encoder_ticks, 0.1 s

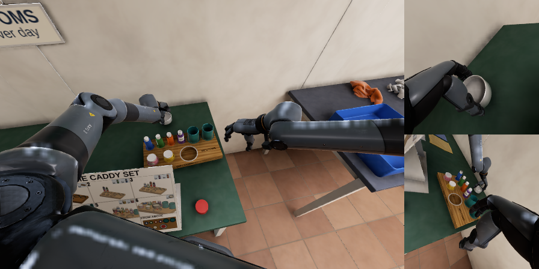R joints 88 58 -106 116 75 -21 14, 513 -14 217, 0 0 -100, 35 94 0, 73, tips 17 2 124, 28 91 125, 6 92 125, -13 40 66. L joints 63 46 -115 46 72 -11 61, 706 423 46, -1 0 -100, -98 -20 1, 73, tips 17 1 125, 27 -90 125, 6 -89 125, -13 -41 58. Torso joints 807. Base. Head 16 52. Camera 123 21 735, 59 17 -79, 28 -96 0
3051,2703,838,3369,2907,1804,2204,73,17,2,124,28,91,125,6,92,125,-13,40,66,2764,2568,741,2577,2863,1920,2748,73,17,1,125,27,-90,125,6,-89,125,-13,-41,58,807,0,0,2048,2232,2639

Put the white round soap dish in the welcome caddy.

3049,2703,838,3369,2904,1805,2206,73,17,3,124,27,91,125,6,92,125,-13,40,67,2791,2620,747,2651,2826,1908,2759,59,17,-10,126,28,-83,126,6,-83,124,-13,-41,58,808,0,0,2048,2232,2639
